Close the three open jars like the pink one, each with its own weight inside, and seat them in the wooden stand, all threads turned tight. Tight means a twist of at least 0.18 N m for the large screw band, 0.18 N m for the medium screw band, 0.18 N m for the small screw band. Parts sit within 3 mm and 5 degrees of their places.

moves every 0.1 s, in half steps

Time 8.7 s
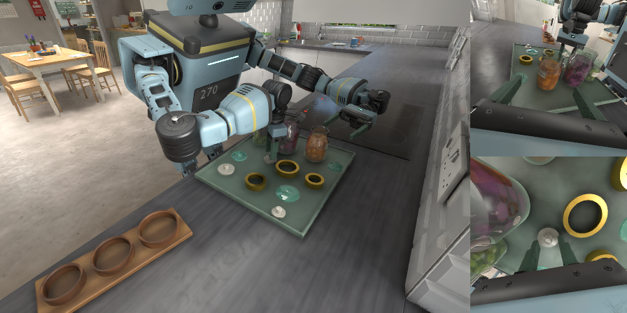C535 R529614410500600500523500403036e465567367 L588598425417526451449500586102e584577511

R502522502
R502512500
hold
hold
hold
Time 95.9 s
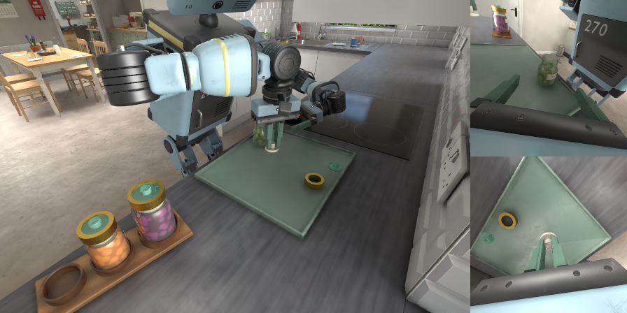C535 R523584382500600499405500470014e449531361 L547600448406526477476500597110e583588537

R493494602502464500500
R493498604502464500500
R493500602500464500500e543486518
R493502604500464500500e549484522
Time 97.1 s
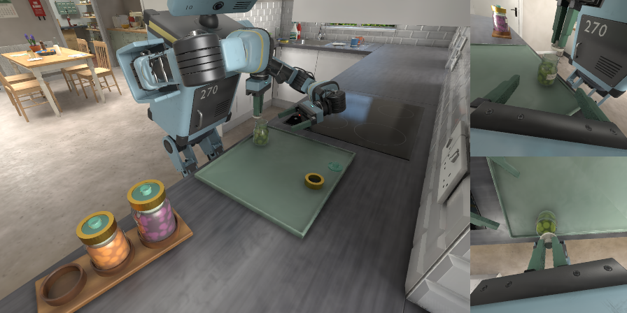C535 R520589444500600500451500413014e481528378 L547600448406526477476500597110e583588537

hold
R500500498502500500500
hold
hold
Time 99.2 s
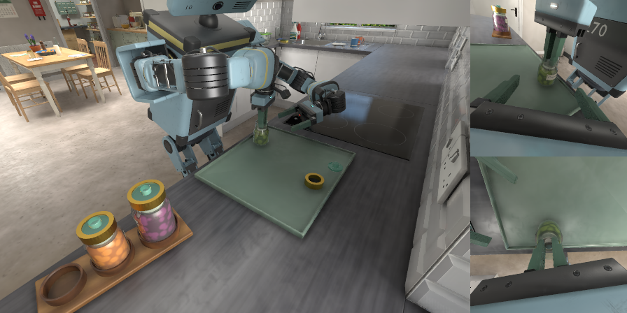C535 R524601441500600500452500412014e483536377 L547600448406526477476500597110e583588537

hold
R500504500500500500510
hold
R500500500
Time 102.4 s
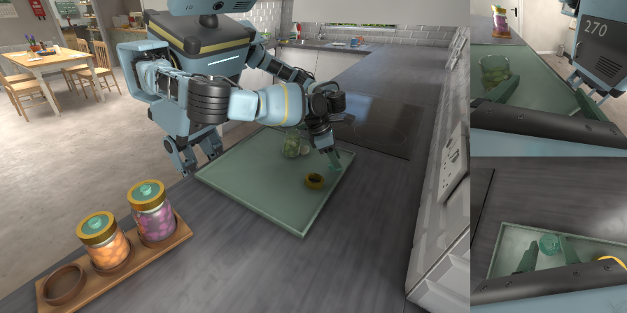C535 R582613395552584484472500404042e483549376 L547600448406526477476500597110e583588537

R508510498
hold
hold
R500500500502500500494
hold
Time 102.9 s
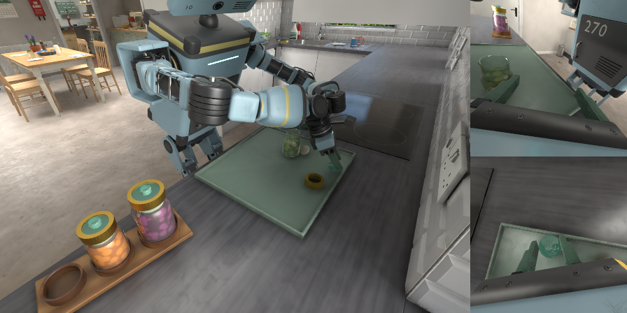C535 R582614395552584485472500404038e484550376 L547600448406526477476500597110e583588537

R500500498500500500494
hold
R500500500500500500494
hold
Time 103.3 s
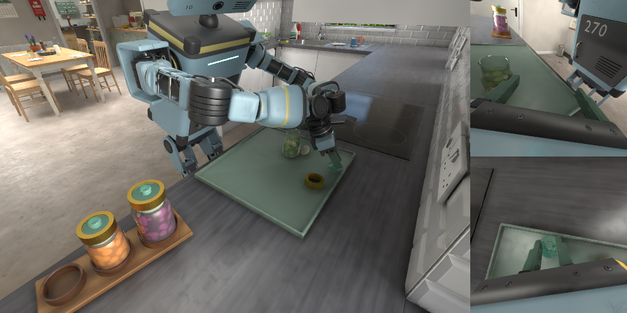C535 R582614395552584485472500404026e484550376 L547600448406526477476500597110e583588537

R500500500500500500494
hold
R500500500500500500494
hold
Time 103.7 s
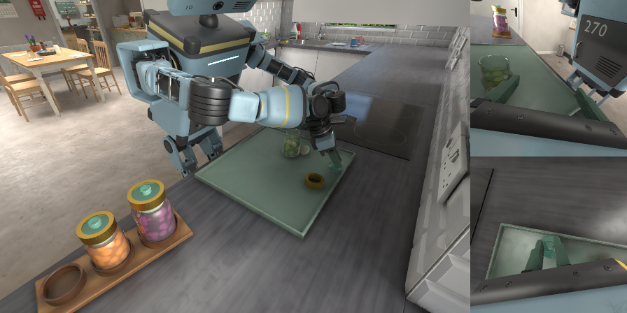C535 R582614395552584485472500404020e484550376 L547600448406526477476500597110e583588537

R500496500500500500494
R496476502500498500500
R490452508500494498500
R473434519500482498500
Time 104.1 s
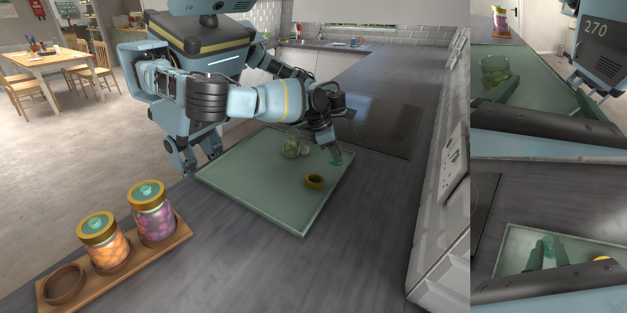C535 R581607396553584487476500403020e482547375 L547600448406526477476500597110e583588537

R457428530500470500500
R446426534500464500500e451454470
R440432539500462500500
R434446543500460500500
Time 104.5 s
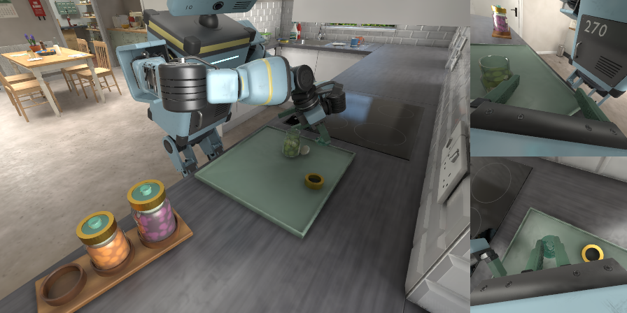C535 R569592404555584501502500400020e472538369 L547600448406526477476500597110e583588537

R430460545500460500500
R424474549500462500500
R418486550500462502500e451490480
R414496552500462502500
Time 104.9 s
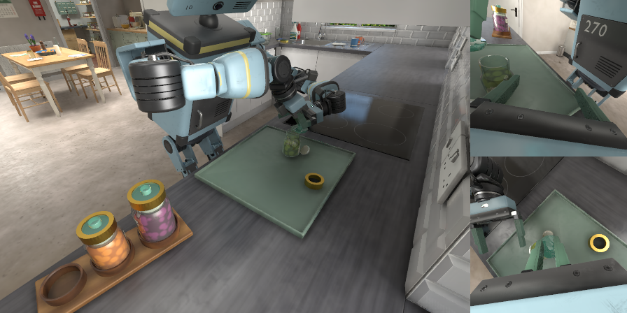C535 R552587415552584516531499405020e461536363 L547600448406526477476500597110e583588537

R411500554500462500500
R409502556502462500500
R409500554502462500500e457504488
R412500552500462502500e462502490
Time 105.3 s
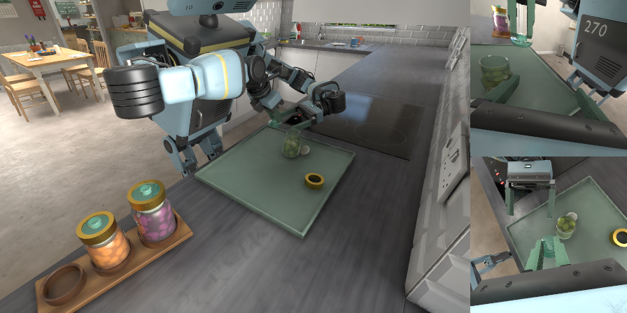C535 R532587427546584530556500417020e450537360 L547600448406526477476500597110e583588537

R416500550500464502500e468504493
R432502541502470500500e472500495
R451502530502478500500e482500497
R473502515
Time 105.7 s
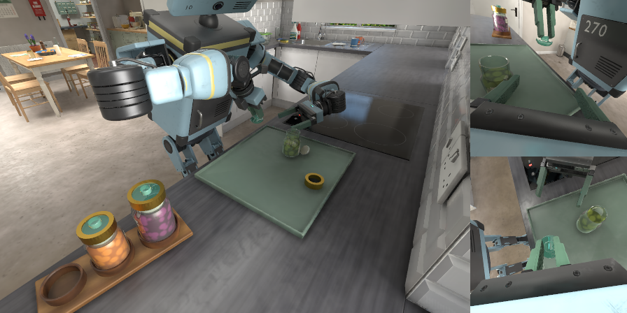C535 R519587435538584539571500430020e444537358 L547600448406526477476500597110e583588537

R492502506500496502500
hold
hold
hold
hold
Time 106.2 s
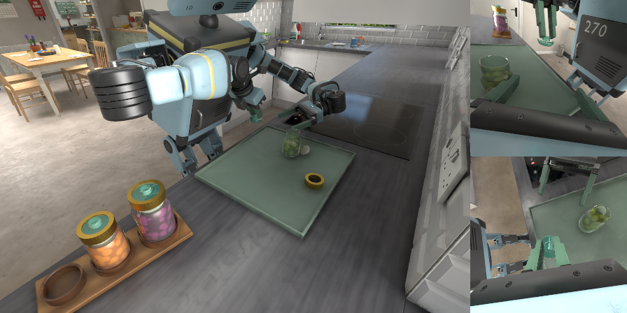C535 R518587435537584539572500431020e444537358 L547600448406526477476500597110e584588537

R517500487500504500500
R537498470500508500500
R556498455500512500500
R569500445500514498500
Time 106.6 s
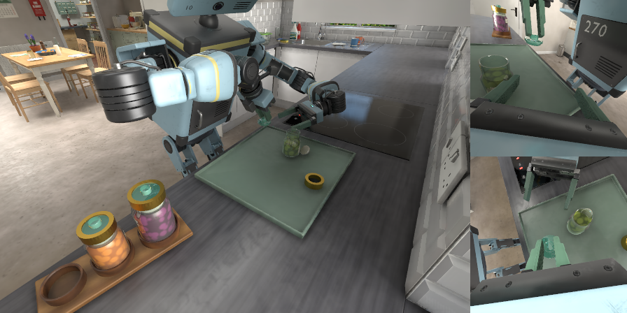C535 R528587428540584537567501426020e445538359 L547600448406526477476500597110e583588537

R571500441500516498500e520504505
R569498443500516500500e522498505
R554498454500512500500e520498505
R537500470500508500500
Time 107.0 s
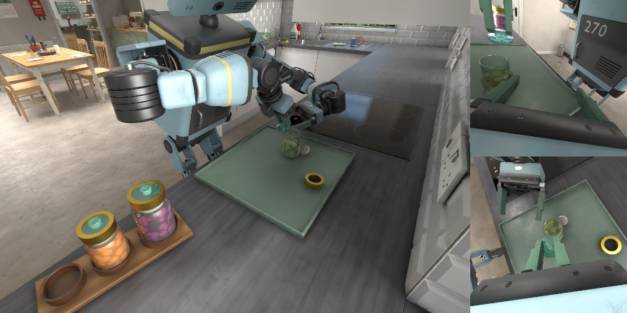C535 R541587416543584533559501420020e450539359 L547600448406526477476500597110e583588537

R519500485
hold
hold
hold
hold
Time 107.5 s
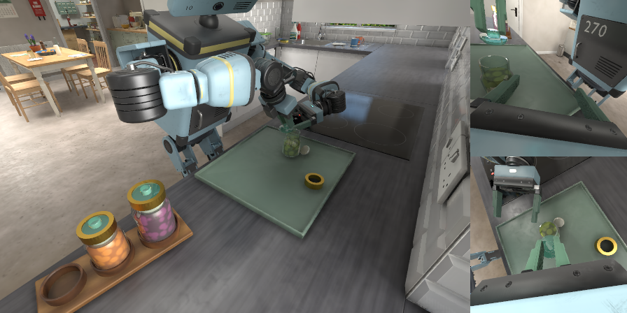C535 R542587415544584532559500419020e451539360 L547600448406526477476500597110e584588537

hold
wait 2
R491506486500506500500 L504494494492506492460
R479516469500512500500 L511488486483512485460
R466528452500518500500 L513484481479514481460
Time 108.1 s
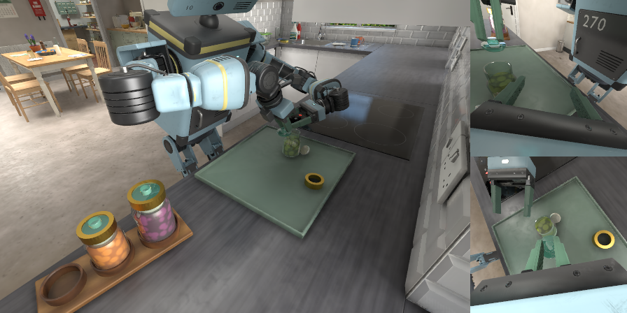C535 R539590411546584529554500416020e447540359 L548598446407531479482510598083e584587534

R461540444500524500500 L513486481479516479460
R464558446500526500500 L515488481477516477460
R472570457500526500500e456526494 L517492479477516479460
R481570471498524500500e474524497 L519494477477516479473
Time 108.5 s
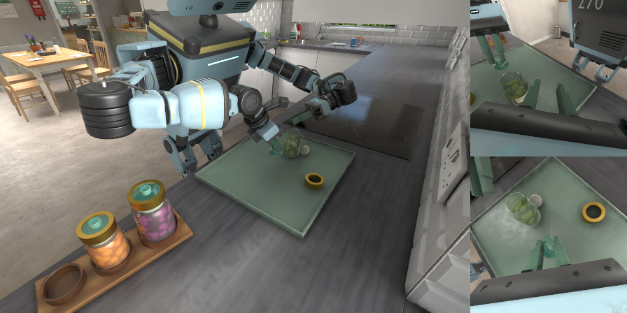C535 R532601401550584521538500408020e435545357 L551596442410541484495526596032e585583527

R489560479498520500500e488524499 L519496477477516479500
R492544490500512500500e494520500 L519500477477516479500
R496530494500506500500 L519502475477516479500
R498524498 L519504475479516479500
